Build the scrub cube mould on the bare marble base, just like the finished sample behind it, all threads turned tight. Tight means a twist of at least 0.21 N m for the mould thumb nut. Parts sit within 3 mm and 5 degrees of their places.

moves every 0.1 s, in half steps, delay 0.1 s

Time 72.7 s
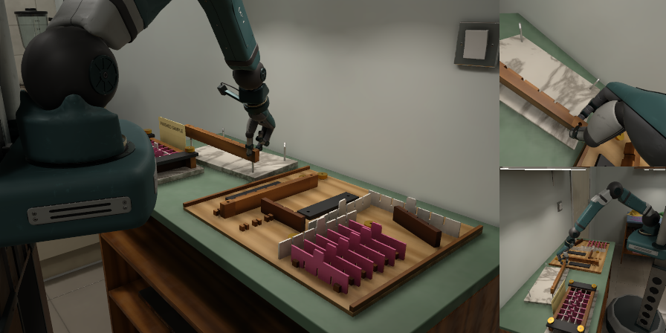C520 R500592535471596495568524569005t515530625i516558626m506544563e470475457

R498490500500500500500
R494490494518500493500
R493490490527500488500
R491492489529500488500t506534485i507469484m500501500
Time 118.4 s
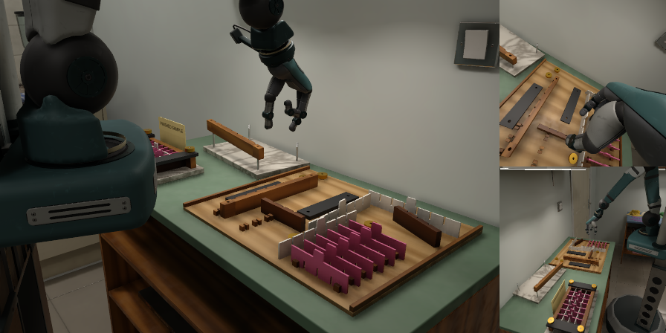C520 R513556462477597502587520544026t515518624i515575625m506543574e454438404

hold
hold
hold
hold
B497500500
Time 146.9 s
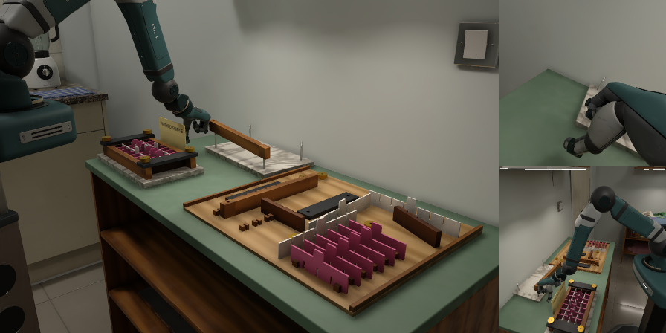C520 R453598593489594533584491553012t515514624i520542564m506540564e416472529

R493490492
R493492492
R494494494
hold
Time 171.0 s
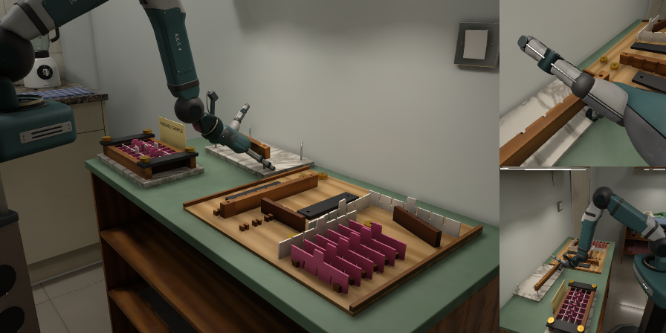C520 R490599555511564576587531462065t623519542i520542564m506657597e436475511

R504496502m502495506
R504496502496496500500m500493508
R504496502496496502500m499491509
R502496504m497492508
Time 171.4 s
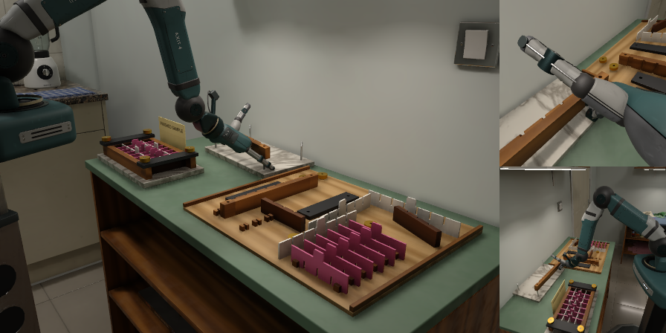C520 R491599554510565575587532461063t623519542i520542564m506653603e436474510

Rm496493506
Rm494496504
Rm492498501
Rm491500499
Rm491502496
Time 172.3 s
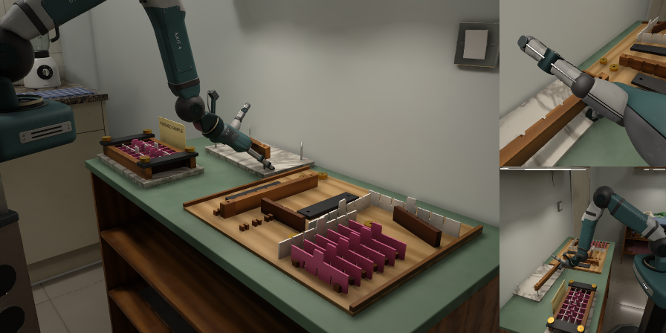C520 R491599555510565575587531462064t623519542i520542564m502654601e435474510

R500500504m495503496
Rm498501498
Rm500500501
Rm502498503
Rm504496505
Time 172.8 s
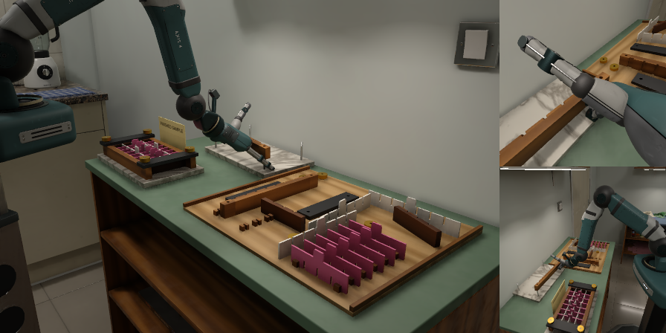C520 R491599555509566575587532461064t623519542i520542564m502655600e435474510

R500500506m506496504
R498500508498498502500m508504495
R497500512m508505493
R497500514498496502500
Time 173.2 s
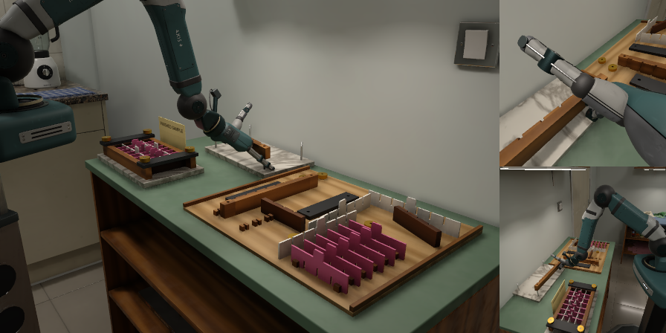C520 R491599554509566574586533461064t623519542i520542564m505654602e435474510

Rm506505493
R500498508m505505493
Rm504505493
R502498506500498498500m502505493
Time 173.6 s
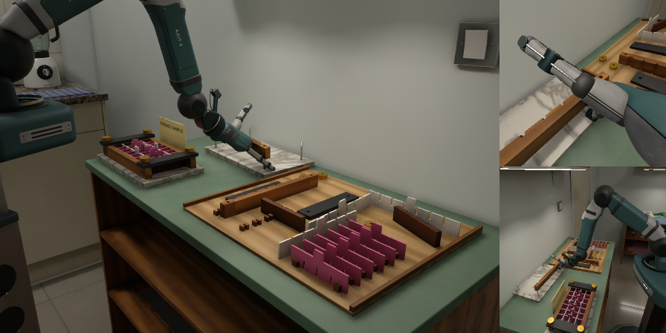C520 R491599555508567574586533461066t623519542i520542564m505658597e435474510

R502498502500498494500m502504493
R500498498503498490500m501504494
R498500498503498488500m502504493
R498500498505498490500
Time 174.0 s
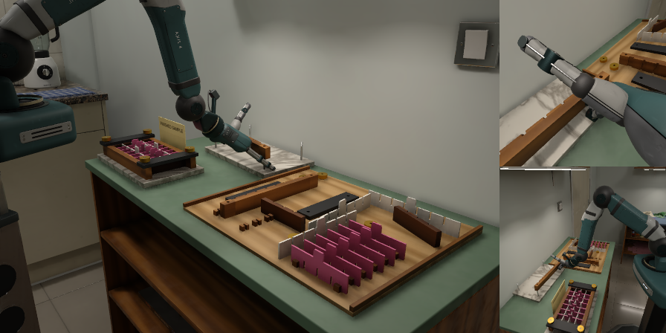C520 R490599555511564576587531462067t623519542i520542564m503660594e436475510

R498500496505498490500
R498502494505498488500m505503496
R498502492505498488500m505502497
R500502492505500490500m506500500
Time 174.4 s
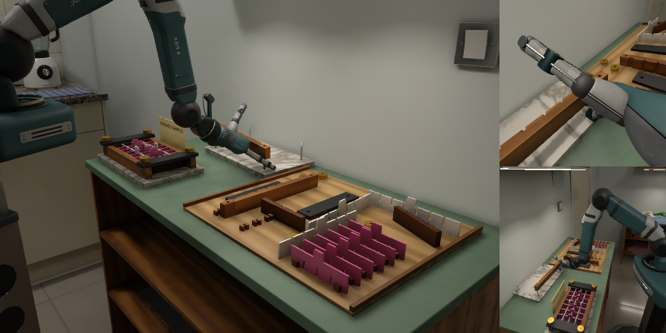C520 R490599555514561578589527463067t623519542i520542564m504661592e437477511

R500500494m506495507
Rm505493510
R502498498498498498500m502491511
Rm500492509
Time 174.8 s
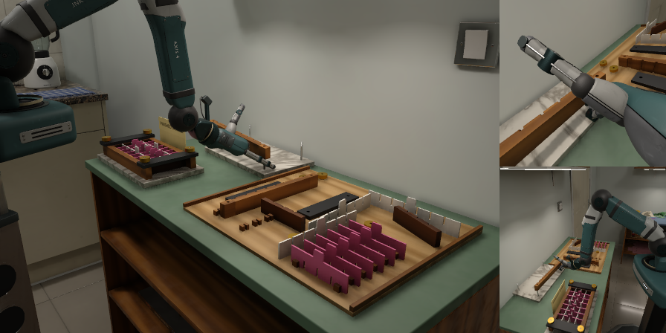C520 R490599554516559579590525463064t623519542i520542564m507654601e437478511

Rm497497504
R498500500m496499500
R490500495500498498500m496503496
R480498493m497505493
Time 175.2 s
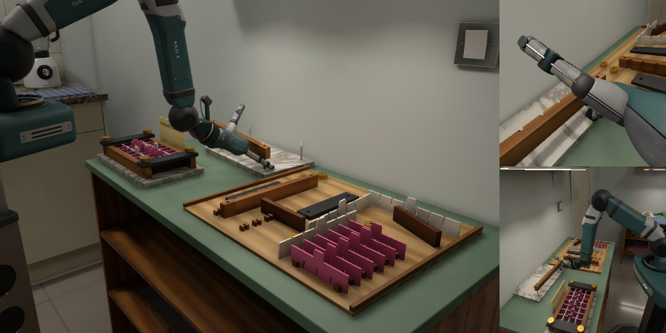C520 R490599553517559579590524464062t623519542i520542564m503651605e438478511

R475498490502498498500m499505493
R473498490m502506493
R475498488502500498500m503505493
R473494488m502503496
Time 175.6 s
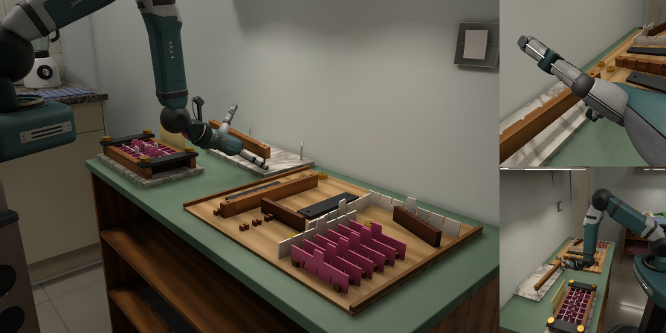C520 R485599551517558580591523464064t623519542i520542564m503655600e437477511

R471478488500498500500m501501499
R469460488498498502500
R469448488498498504500
R469444490496498506500m500499500
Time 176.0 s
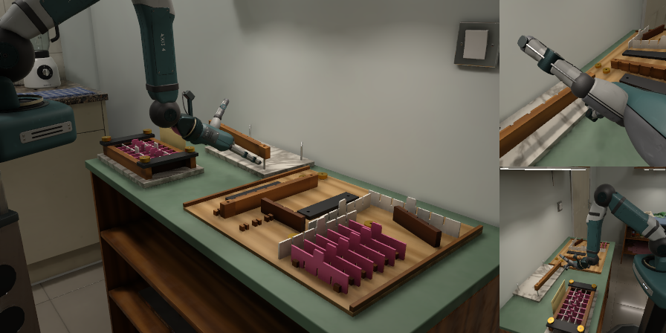C520 R478592548516559579591523465065t623519542i520542564m504656599e432469509

R472452492496498506500m500499501
R478462495498498506500m500498502
R488480497
hold
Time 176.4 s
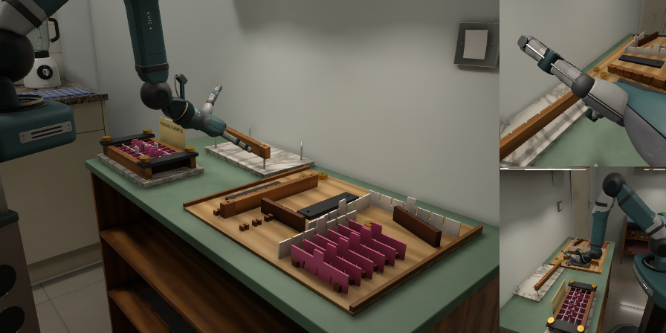C520 R474584547513561578590526465064t623519542i520542564m504654601e426461505

hold
R500500502500500500500
hold
hold
Rt496492515i500498504m500489511
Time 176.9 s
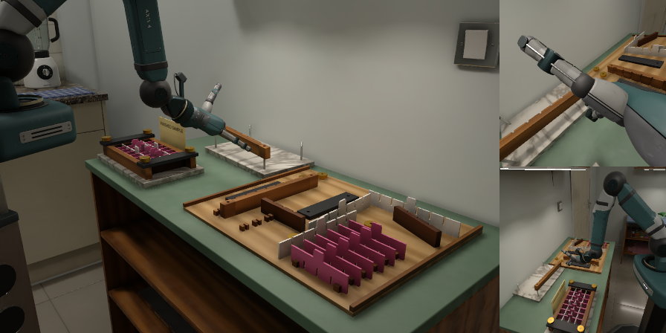C520 R474584547513561578590526465064t623519542i520542564m504654602e425460505

Ri501498505m500486513
Rt496492515i502501508m500485513
Rt495493514i502502509m499484511
Rt494494514i501502509m498483510
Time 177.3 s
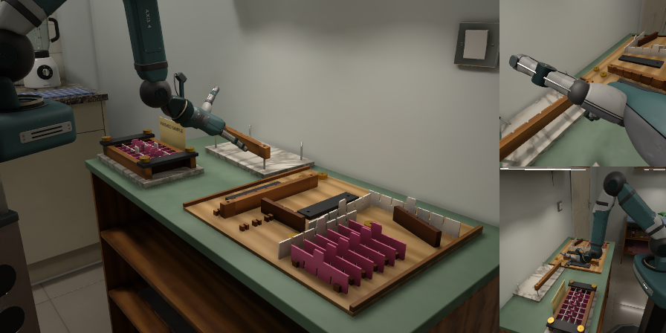C520 R474584547513561578590526465065t618509560i522541572m504636617e425460505

Rt493495513i500503509m498483509
Rt493494513i500504509m499482507
Rt493495510i499505509m500482506
Rt495496507i499506509m500482505
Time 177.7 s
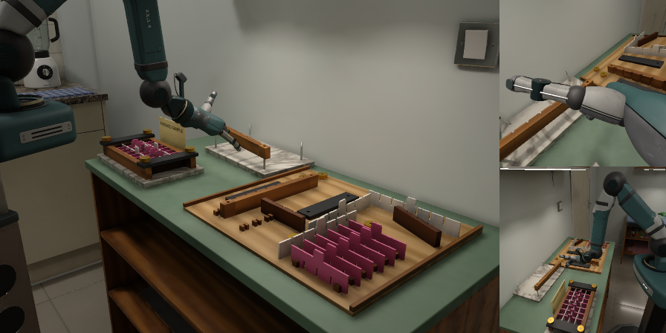C520 R474584547513561578590526465062t609502577i522545584m502613628e425461505

Rt493496509i500506509m500482503
Rt494496508i501507508m500481502
Rt494497508i502508508m501481501
R500496500t493497508i501509508m501482499
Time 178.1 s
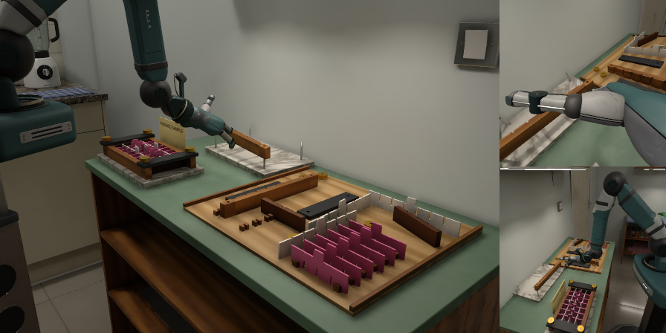C520 R474584547513561578590526465059t602497586i522554595m502590631e425460505

R500478500t490496510i499510507m501482498
R500456502498498500500t489496510i499510507m501482497
R501438512490492501500t489496510i499511506m501484496
R503432524482484505500t488497509i500512505m501485496
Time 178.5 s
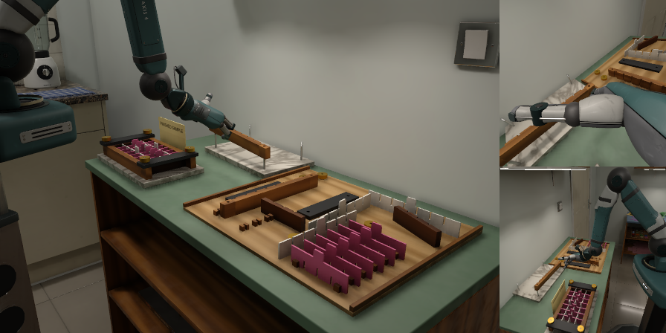C520 R474576548511563577591525466059t589492598i522566604m504567628e419454501

R505440542469472508500t487497509i500512504m500490497
R508456559459460510500t486497509i500510504
R508470567455452509500t484497509i500507503
R508480569455450511500t485497508i500505503
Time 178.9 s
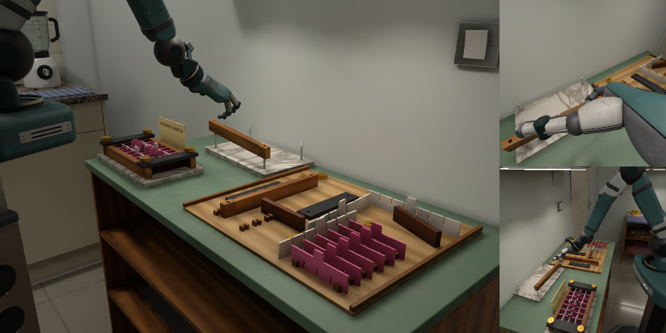C520 R475567558490581558596524484065t572488610i522580609m504557625e410448499

R506486568457450513500t485498506i500504503
R506488568459448514500t486499505i500504503
R504490568461446514500t488499504i500504503
R504492570463444514500t486499504i500504502
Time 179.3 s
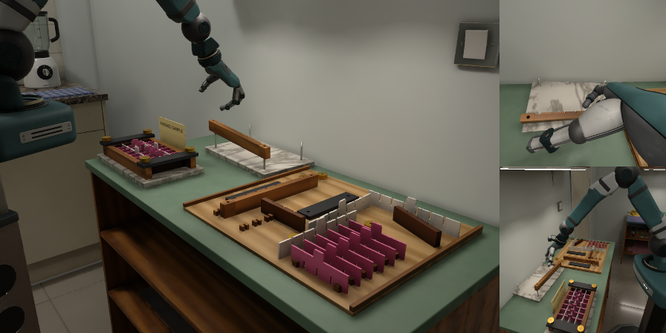C520 R475565570466591523594532512069t553487617i522585613m504557625e414453506

R504492570465444516500t484499504i500504502
R504494572467444518500t483500504i500505502
R501500574471446518500t483501503i500504502
R497510578475448516500t484502502i500504502
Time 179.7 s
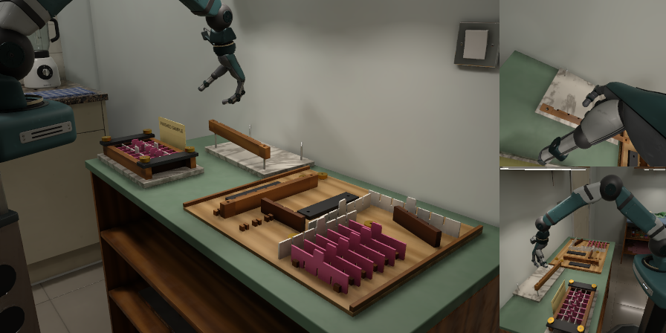C520 R476564584453587484578549538073t533486622i522591616m504557625e422468520

R492524568483462513500t485502501i500504502
R489534553492480507500t487501500i500505501
R488536539i500505501
R490532529t496500500i500505501
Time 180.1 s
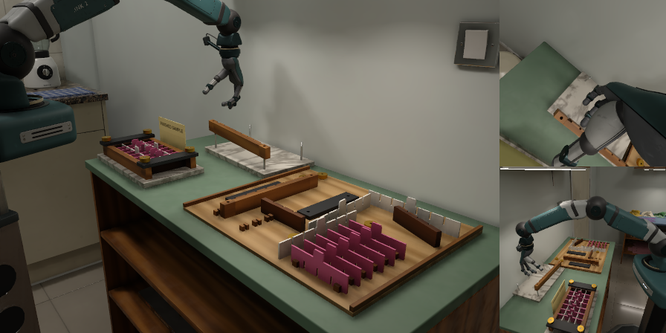C520 R473570595452582468567558547074t517488623i522596618m504557625e425485531

R495518518500500500500i501504501
Ri500504501
R500500500i500505500
Ri500505500
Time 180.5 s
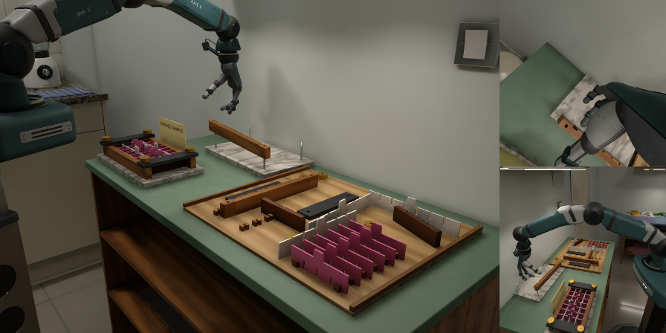C520 R473572597452582467567558547077t515488623i522602619m504557625e425488532

R500502500i500505500
R502514500i500504500
R500528498i500504500
R500538498i501504500
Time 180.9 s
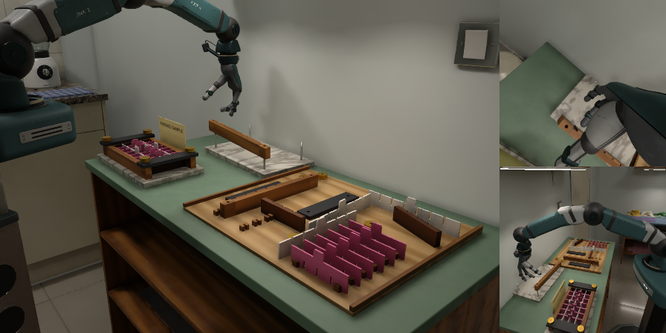C520 R473575597452582468567558547080t515488623i522608619m504557625e426489533

R500540500i501504500
R500540500i501505499
R500540498i500505499
R500538498i500505499
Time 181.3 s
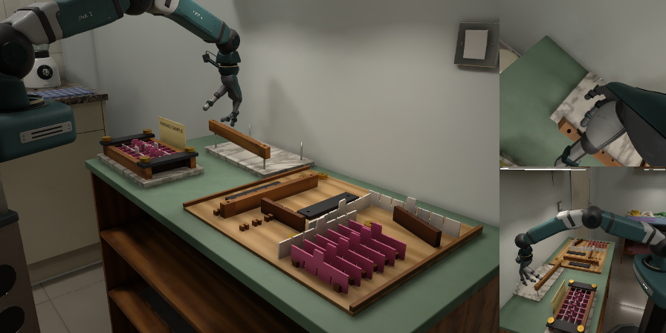C520 R473583597452582468567558547083t515488623i523615618m504557625e427493534

R500540498i500505499
R500536500i500505498
R500532500i500506497
R500520500i500506497
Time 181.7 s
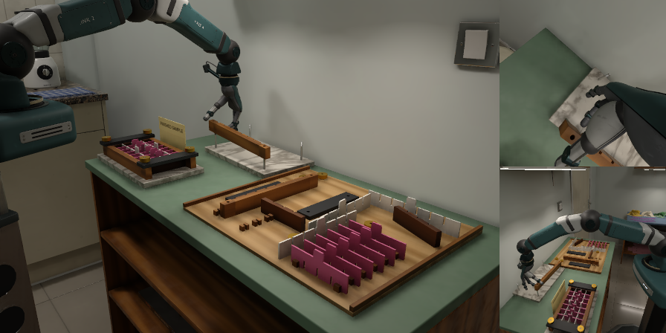C520 R473591597452582468567558547086t515488623i523621616m504557625e428497535

Ri500505497
hold
hold
R500502500
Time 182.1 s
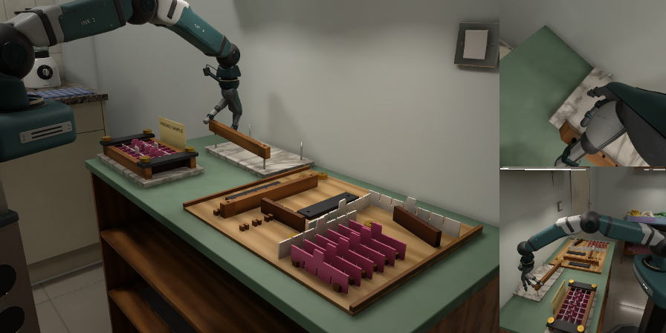C520 R473592597452582468567558547087t515488623i523623615m504557625e428497535

R500506498i501504497
R500510498
R500512498
R500510498
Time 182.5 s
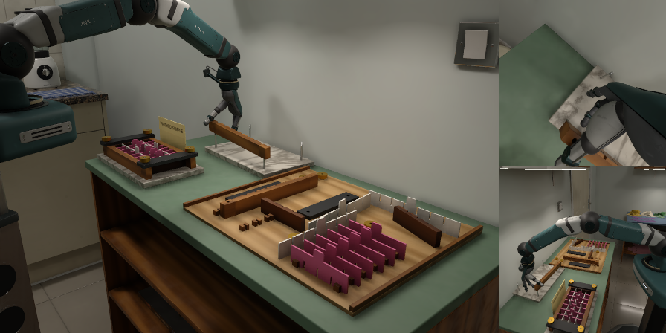C520 R473594596452582468567558547087t515488623i524624615m504557625e428498535

R498510496
R496508496
R494504496
R492500496t500502501
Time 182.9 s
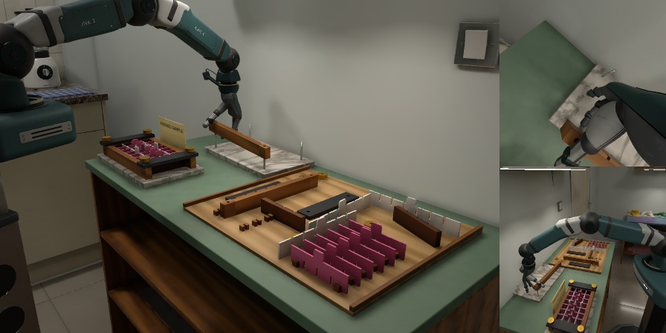C520 R472595596452582468567558547088t515487623i524624615m504557625e428498535

R490500493t500503501
R490500493
R490500493t499500500
R490500493t500499500
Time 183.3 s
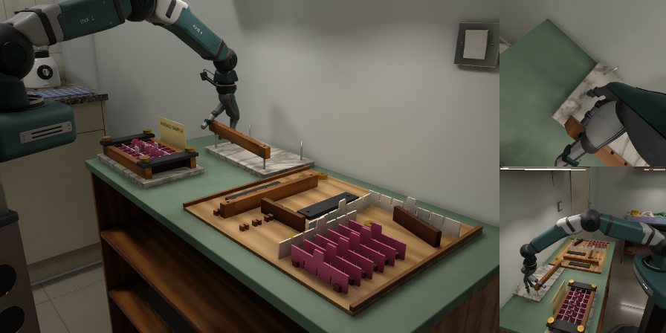C520 R470595594452582468567558547086t515489623i524624615m504557625e427495535

R491500491
R490498493t500499500
R490498493
R490500493
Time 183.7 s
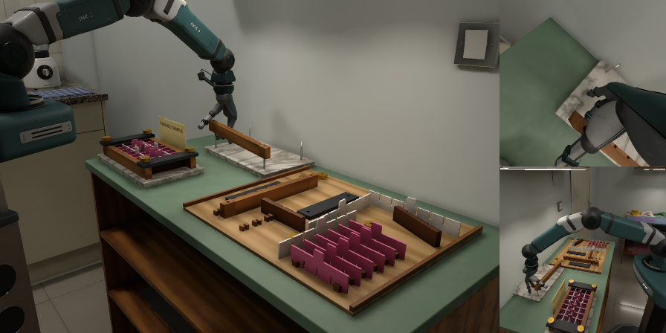C520 R468595593452582468567558547087t515488623i524624615m504557625e426492534

R490500493
R490500493
R490500493
R490500493
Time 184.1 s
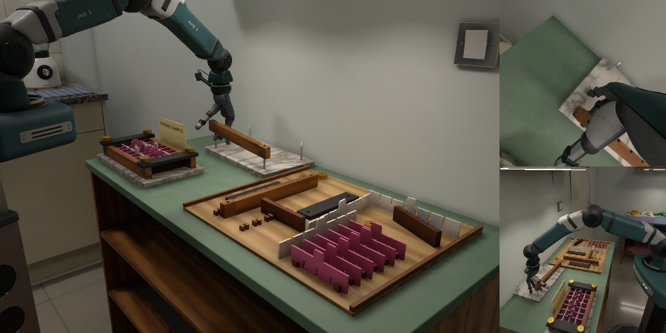C520 R466595592452582468567558547087t515488623i524624615m504557625e426490534

R490500493
hold
hold
R500498500
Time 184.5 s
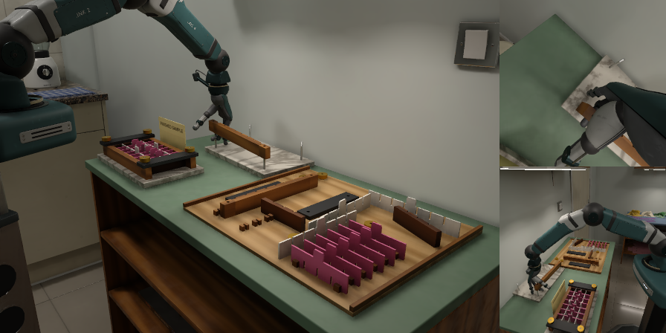C520 R465595590452582468567558547087t515488623i524624615m504557625e425488533

hold
Ri500503498
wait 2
R500502500
R500502500498500502500
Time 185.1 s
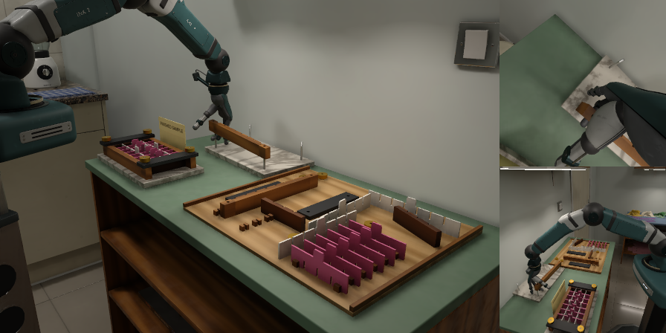C520 R465595590452582468567558547089t515488623i524626614m504557625e425488533

hold
R500500500498500502500
R500500500498500502500
R500502500498500502500
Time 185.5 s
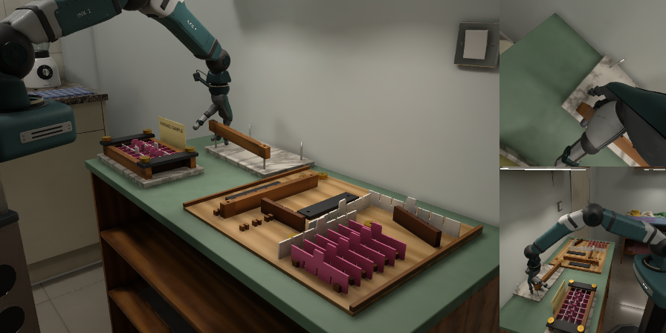C520 R465595590451581466566559546089t515488623i524626614m504557625e425490534

hold
Ri500501499
Ri500504496
R500500500i500506495
Rm501491495
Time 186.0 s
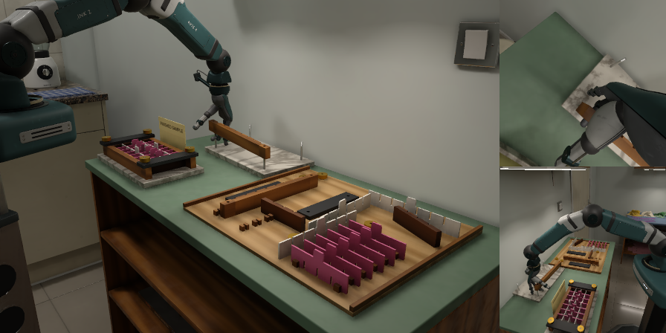C520 R465596591451580466566560546088t515488623i524626614m504557625e425490534

Ri500506495m501485491
Ri500506495m501485491
Rm501486490
Ri501506495m501489490
